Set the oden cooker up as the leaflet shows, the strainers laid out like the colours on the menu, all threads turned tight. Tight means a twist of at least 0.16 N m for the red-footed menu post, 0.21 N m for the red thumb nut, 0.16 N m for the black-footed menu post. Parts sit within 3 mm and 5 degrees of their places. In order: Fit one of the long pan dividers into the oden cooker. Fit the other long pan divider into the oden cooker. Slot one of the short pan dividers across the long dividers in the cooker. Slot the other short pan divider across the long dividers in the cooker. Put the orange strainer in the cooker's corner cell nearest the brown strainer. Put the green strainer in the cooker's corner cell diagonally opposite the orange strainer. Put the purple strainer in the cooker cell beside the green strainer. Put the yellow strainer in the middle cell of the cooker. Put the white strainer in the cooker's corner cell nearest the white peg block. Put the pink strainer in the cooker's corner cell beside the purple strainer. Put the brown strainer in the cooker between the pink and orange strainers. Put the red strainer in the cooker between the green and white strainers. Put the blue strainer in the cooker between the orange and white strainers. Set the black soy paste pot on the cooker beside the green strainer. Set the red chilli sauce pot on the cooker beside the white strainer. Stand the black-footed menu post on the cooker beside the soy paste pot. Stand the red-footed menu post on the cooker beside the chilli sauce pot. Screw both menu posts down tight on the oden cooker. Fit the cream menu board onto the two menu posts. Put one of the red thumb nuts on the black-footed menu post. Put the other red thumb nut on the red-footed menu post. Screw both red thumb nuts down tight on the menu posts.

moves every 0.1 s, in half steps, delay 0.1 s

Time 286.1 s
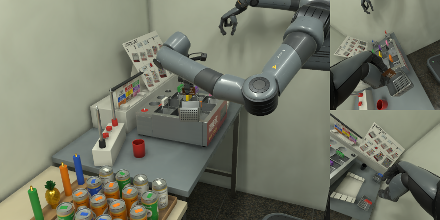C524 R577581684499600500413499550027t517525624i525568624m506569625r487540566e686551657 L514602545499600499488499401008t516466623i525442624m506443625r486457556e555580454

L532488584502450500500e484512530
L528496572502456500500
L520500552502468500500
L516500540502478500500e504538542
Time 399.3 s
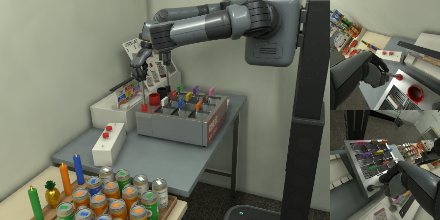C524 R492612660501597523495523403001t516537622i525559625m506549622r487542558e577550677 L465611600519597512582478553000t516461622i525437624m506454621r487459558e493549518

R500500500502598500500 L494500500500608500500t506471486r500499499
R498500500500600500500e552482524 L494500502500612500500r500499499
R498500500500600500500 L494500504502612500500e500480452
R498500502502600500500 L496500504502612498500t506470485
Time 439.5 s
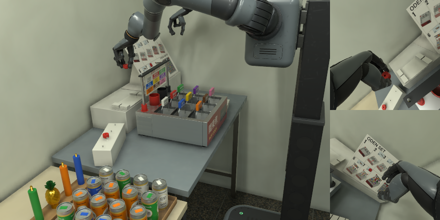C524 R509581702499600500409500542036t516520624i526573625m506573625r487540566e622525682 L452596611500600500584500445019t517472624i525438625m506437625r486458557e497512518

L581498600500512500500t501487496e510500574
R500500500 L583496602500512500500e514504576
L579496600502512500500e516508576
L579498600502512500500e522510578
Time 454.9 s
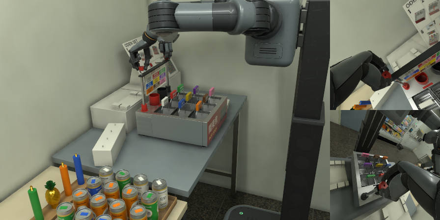C524 R493603660500600500535501406018t516529623i525564624m506562623r487542557e567547671 L465598600500600500591500457018t517471623i525435625m506438624r486457556e493533498

L496510498
L498508500t502482495
L500508500
L500508498
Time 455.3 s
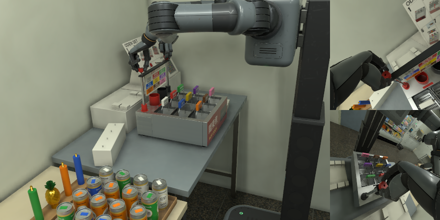C524 R493603660500600500535501406018t516529623i525564624m506562623r487542557e567547671 L464600600501600500591499457018t517472623i525435625m506438624r486457556e493534499

L500508498
L502510498
L502508498
hold
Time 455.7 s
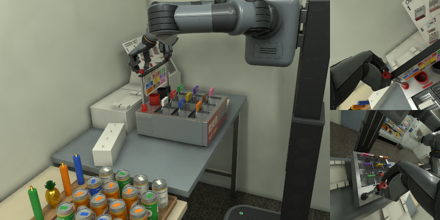C524 R493603660500600500535501406018t516529623i525564624m506562623r487542557e567547671 L464602600500600500590500457018t517471623i525435625m506438624r486457556e493535499

L500502498
hold
Rt505524492r500501499
R500500498500510500500t506527490i499487496m500490496 L502500496498508500500t502477492i499514495m500509496r500500501
R500500498500550500500t506530488i499485495m500489495 L502500498498540500500t503469488i499518493m500513494e506486478
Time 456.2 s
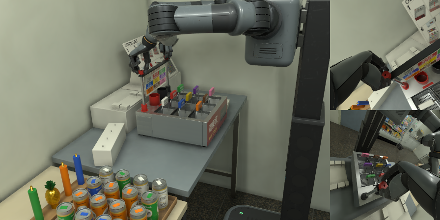C524 R492603660500600500534501406018t516529623i525564624m506562623r486543557e568547672 L464602600500600500590500457018t517472623i525435625m506438624r486457556e493535499

R500500498500590500500t505532487i499483494m500487494e580498548 L500500498500570500500t503468487i498519493
R502500498500608500500 L500500498500582500500
R500500498500610500500 L500500498500584500500m500513494
R500502498500602500500e586472530 L500500498502578500500e504470500
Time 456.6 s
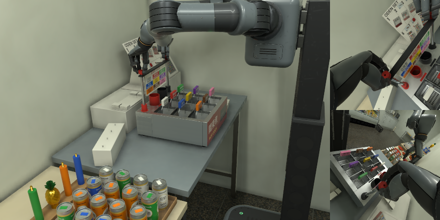C524 R492603660500600501469501405018t516529623i525564624m506562623r486543556e587546681 L465602600500600499558499418017t516471623i525436625m506438624r486457557e495531493

R498502500500594500500 L496500498502570500500
R498502502500588500500 L496500498500564500500
R498504502502584500500 L496500500500564500500e492532514
R498504502502580500500 L496500500500562500500e490558514
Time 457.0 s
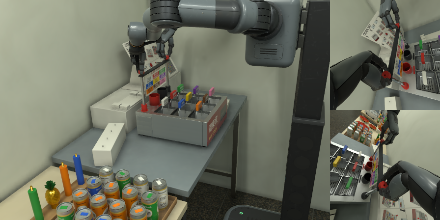C524 R492602660501600500415501447018t516529623i525564624m506562623r486543556e600539684 L465602600500600499509499400017t516470623i525435625m506438624r486457557e494531496

R498504502500582500500e526512504 L498500500500564500500
R498504502500582502500 L498500502500564500500
R498504504502588502500e500560498 L498500502498568500500e494522524
R498504504502598500500 L498500502498576500500
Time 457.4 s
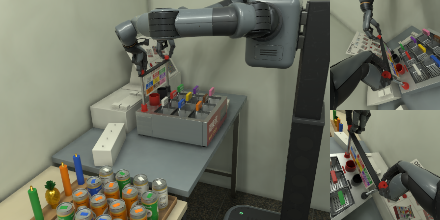C524 R492602659500600500400500505018t516529623i525564624m506562623r486543556e603545685 L465602600499600500461500408017t516471623i525436625m506438624r486457557e492540503

R500504504502610500500 L498500502498582500500
R498504504502612500500 L500500502498584500500
R500504506502612500500t503522493i499489497m500492497e416540472 L500500502498586500500t503479493i499513496m500509496e507506600
R500502506502612498500t501505499i500497499m500498499 L500500502498586500500t501495499i500503499m500502499
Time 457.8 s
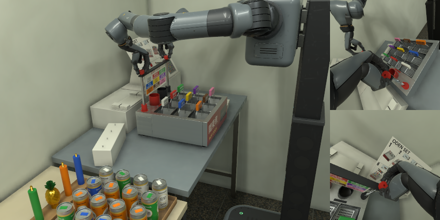C524 R492602659500600499434500575018t516529623i525564624m506562623r486543556e590555681 L465602600499600500415500447017t516471623i525436625m506438624r486457557e493544522

R500502504502600498500t500499500i500501500m500501500 L500500502498574500500t500501500i500499500m500499500
R502502504502556498500i500502500m500502500 L500500502498542502500t500501500i500498500m500499500
R502502502502506498500t501500499i500503500m500503500 L502500500500500502500t500501500i500498500m500498500
R502498500500458498500t501500499i500503500m500503500e530480520 L500496498500448502500t500501500i500498500m500497500e484494438
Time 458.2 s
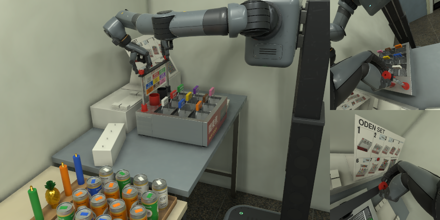C524 R492603660500600499484501599023t515525623i525565624m506563623r486543556e580560676 L465603600500600500401500487022t516473624i525433625m506437624r486457557e495544533

R500496500500426498500t501496500i500505501m500505501r500499502 L498494498500410500500t500506500i501494500m500493500r500501502
R500494500500414500500t501496500i500504500m500505501r500499505 L500492498500396500500i500496500m500493500r500501505e485488382
R502494500500412500500i500503500m500505501r500500506 L502492498502396500500t501503500r500501505
R502496502500410500500t501500501r500499505 L502494498502394500500r500501506e503466394
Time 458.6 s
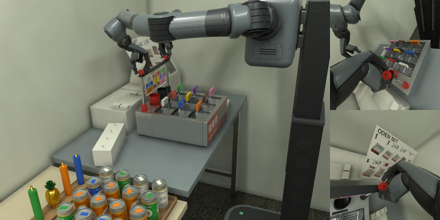C524 R492602660500600500436500576032t516521623i526570625m506569624r487542560e593554682 L464601600499600499429498430033t516479624i526429625m506430624r487459560e492541509

R502498500498414500500r500499505 L502496500502398498500r500501505
R500498500498424500500t500501500 L500498500502410500500e514444440
R498498502498434502500r500499503 L500500500502422500500
R500500502498438502500 L500498500504428500500r500500501
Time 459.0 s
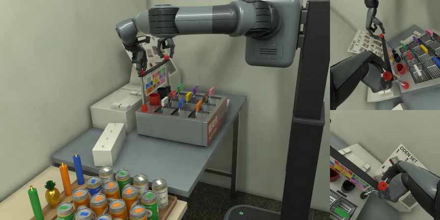C524 R492602660501600500403500526033t517522624i526571624m506571624r487541565e603548684 L464601600500600498493498400033t517478624i526429625m506428624r487460566e494531496

R500500500498440500500 L502498500502432500500e510464482
R500498498500444500500 L504500500502434500500
R500498500500442500500 L504502500500430500500
R500498500500432498500 L502502500500418500500e496512506
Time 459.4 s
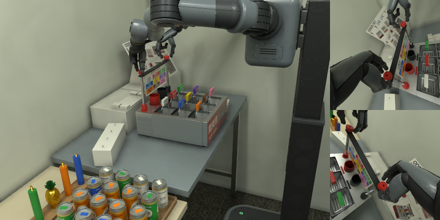C524 R492602660500600500402500482033t517522623i526571624m506571624r487540567e603544685 L465601599500600499544499410033t517478624i526429625m506428624r487460567e495527494

R500500498498422498500 L500498502502408500500
R500500498498416500500 L498500504502402500500
R502498498498412502500e444518488 L498500504500398502500e486514568
R502498498498410500500 L498500502498394502500
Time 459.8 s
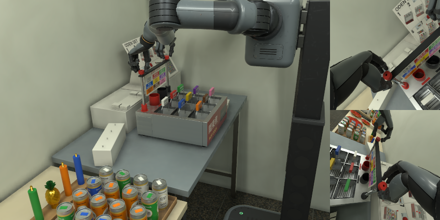C524 R492602660500600501428501430033t517522623i526571624m506571624r487540567e595547683 L465601600501600500592499460033t517478624i526429625m506428624r487460567e493531503

R502500500498410500500 L498500502498394500500e493512590
R502504500500412500500 L500504500498396500500
R500504498500412500500t500502500i500498500m500498500 L500504500498394500500t500497500i500503500m500502500e505522592
R502504500500412498500t500508500i499492500m500492500 L500504498498394500500t500491500i499509500m500508500
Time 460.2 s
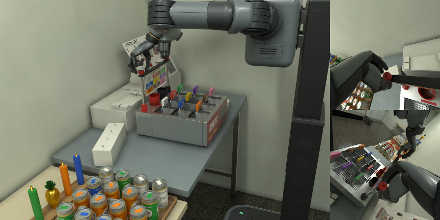C524 R493602660499600500488500401033t517522623i526571624m506571624r487540567e578551677 L464601600500600501593500538033t517478624i526429625m506428624r487460567e492535522

R502504500502418498500t500511500i499489500m500489500 L502502498498402500500t500488500i499512500m500511500e516502584
R502502500502448498500t500505500i500495500m500496500 L504502498498438500500t500498500i500501500m500499500
R502500500502480498500t500506498i500499499m500501499r500500499 Lt502489496i500502498m500500498r500500498
Rt502519493i500493496m500496496r500500497 Lt504476491i499509496m500507496r500500497
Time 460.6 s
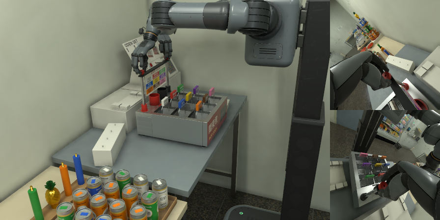C524 R493603660500600499534499406021t517527624i525565625m506564625r487540567e568551671 L464602600500600500558500582022t516473624i525435625m506434624r487460567e495535533

Rt503530488i499487495m500489494 Lt504470488i499514495m500512495r500500497
R502500498502506500500t503528489r500500497 L498498498500508500500t504472489i499514495r500500497
R502498496502542500500t503529489i499485495m500486495r500500497e536494526 L498498496500548500500t504470488i499517494m500512495r500500497e494480466
R500500496502580500500r500500497 L498498496502592498500m500513495r500500497
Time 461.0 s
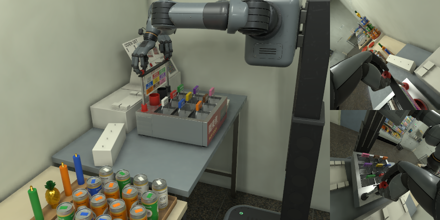C524 R493603660500600500530500404018t516530623i525564624m506564623r487540563e571550673 L464602600500600499563501577018t516470623i525436624m506436623r487460563e494534530

R500500496502596500500r500500497 L500498496500614498500t505470488r500500497e487470408
R500500498500598500500t505529488r500500497 L500498498500618500500
R500502498500598500500 L500500498502618500500r500499497e501476398
R500502500502598500500r500501498 L502500498502618498500
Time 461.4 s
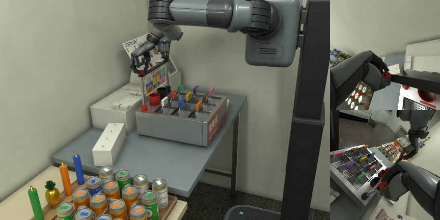C524 R493603660500600500459500409018t516530623i525564624m506564623r487540559e590548682 L465602600500600500600500505018t516471623i525436624m506437623r487459559e493528510

R498502500502592500500 L502500496500612498500
R498504502502588500500 L502500496502606500500r500499499e514488430
R500502502500578500500r500501499 L502498498502594500500
R500502502500566500500 L502498498502580500500e510472482
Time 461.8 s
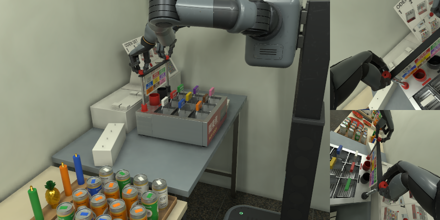C524 R493603660500600500411500454018t517530623i525564624m506564623r487541558e602543685 L465602600500600500573500431017t517470623i525435624m506436623r487458557e495526496

R498502502500558500500 L500498498500570498500
R498502504502556500500e508518500 L500498498500568500500
R500502504502552500500 L498498498502562500500
R500502504502552500500 L498498500502560500500e494526500
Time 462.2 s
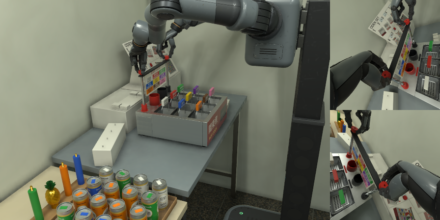C524 R493603659500600500400500496018t518530623i525564624m506563623r487542557e604545685 L465602600500600499528499404017t517469623i525435624m506436623r486458557e496520497

R498502504500550500500 L500498500500558500500e488564496
R498502504500554498500 L500498500500564500500e488582500
R500504506502568498500e482512498 L500498500500580500500e488598522
R500504506502580498500e450530488 L500500500500596500500
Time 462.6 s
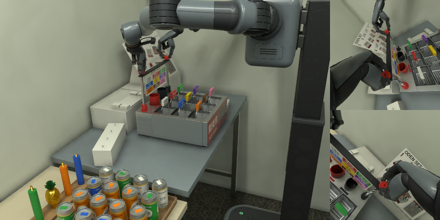C524 R492603659500600500407500536018t518530623i525564624m506563623r487542557e600549684 L465602599500600499481499402017t517469623i525435624m506436623r486458557e493537499

R500504506500590498500 L500500498500606500500
R502502506500596498500t501524492i499488497m500490496r500501500 L502500500498614500500t503477491i499514495m500511495
R502502506502600498500t500509498i500495499m500496499 L502498500498618500500t501491498i500505499m500504499
R502502506502596498500t500499500i500501500m500501500r500499500e420530462 L502498498498612500500t501500500i500499500m500499500
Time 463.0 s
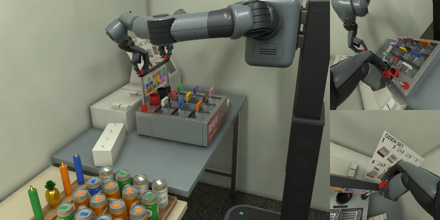C524 R492603659499600499450500586018t518529623i525564624m506563623r486543557e586558679 L464602599500600501415501447018t516470623i525435624m506436623r486458557e493545522

R504502504502562498500i500502500m500502500r500499500 L502498498498574502500t501500500i500498500
R504502502502520498500t501500499i500503500m500503500 L502498498498522502500t501500500i500498500m500498500
R504500500500468498500t501500499i500503500m500503500 L502496498498460502500t500500499i500497500m500497500e488494454
R502498500500426498500t501498499i500505500m500505500r500500501 L500496498498410502500t500504499i500495500m500494500r500500501
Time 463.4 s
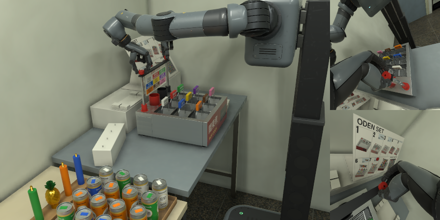C524 R492603660499600500480500598025t517525623i525566624m506565624r487542557e582559677 L465602600501600501402501482023t516474624i525433624m506434624r486458557e494545529

R502496500500406498500t500497500m500505500r500499505 L500494496498388502500t500505499m500496500r500501505e485490368
R502494498500400498500t499497501m500504501r500498506 L502492498500384500500t501505500r500501505
R502496500498406498500i500501501r500499506 L502494500502390500500t501502501m500499501r500501505e505470386
R502498502498412500500t499500501r500500505e558462516 L500496502502396500500r500501505e512440416
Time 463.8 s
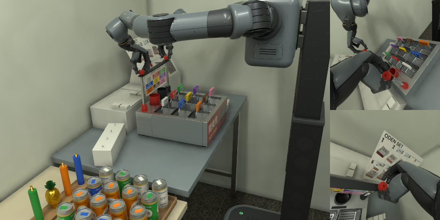C524 R492602660500600500423500563033t518521623i526570624m506571624r487540562e597552683 L465601599500600499445499416033t517478623i526429624m506429624r487459561e492541503

R500498502498422500500i500501500 L500498502502408500500r500501504e514414448
R500500500498436500500r500500502 L500498500504424502500e516410470
R500500500498444500500 L500500498504434500500r500500501
R500498500500448500500 L500498498502438500500r500500501e510456494
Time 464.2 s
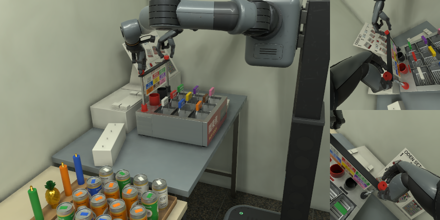C524 R493602660501600500401501515033t517521624i526571624m506571624r487540566e604546685 L465601600500600499506499400033t517478624i526428624m506429625r487460566e495525496

R498498500500446500500e500472502 L502500498500438500500
R500500498498444500500 L502500500500436500500e502496496
R500498500498446500500 L500500500502434500500
R500498500498442500500 L500498502502428500500
